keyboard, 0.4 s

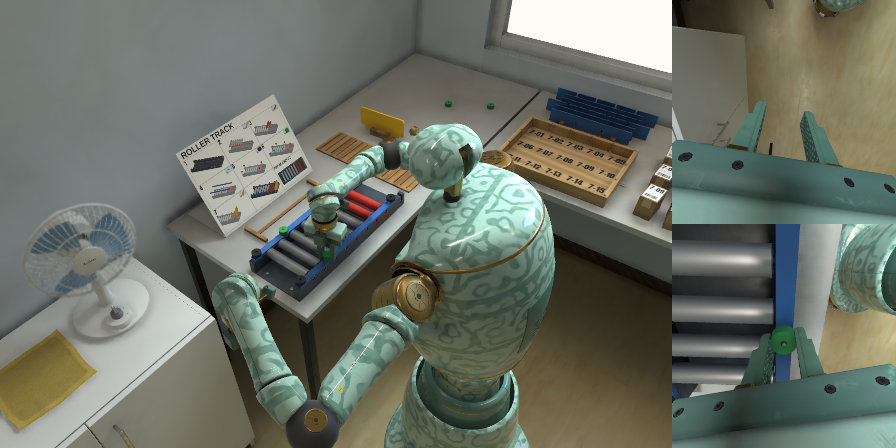R -82 1128 1070, 0 100 0, 91 0 -41, 25. L -236 1024 676, 0 100 1, 67 1 -74, 41. Base. Camera 1998, -3 69 73, 100 5 0

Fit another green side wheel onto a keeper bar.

R> f1 z19
